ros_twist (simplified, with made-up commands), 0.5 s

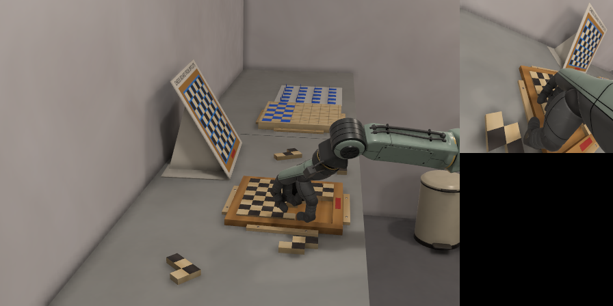R 466 266 54, 3 0 -100, 98 -18 3, 19, tips 22 29 129, 23 83 130, 8 52 89, -13 48 79. Base. Camera -224 1290 660, 62 -71 -34, -75 -66 0

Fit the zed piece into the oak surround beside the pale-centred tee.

twist: {linear: {x: -0.047, y: 0.092, z: -0.009}, angular: {x: -0.02, y: -0.01, z: -1.24}}
gripper: {position: 0.019}
thumb: {thumb_x: 0.000, thumb_y: 0.000, thumb_z: 0.000}
index: {index_x: 0.000, index_y: 0.000, index_z: 0.000}
middle: {middle_x: 0.000, middle_y: 0.000, middle_z: 0.000}
ring: {ring_x: 0.000, ring_y: 0.000, ring_z: 0.000}
cmd_vel: {linear: {x: 0.000, y: 0.000}, angular: {z: 0.000}}
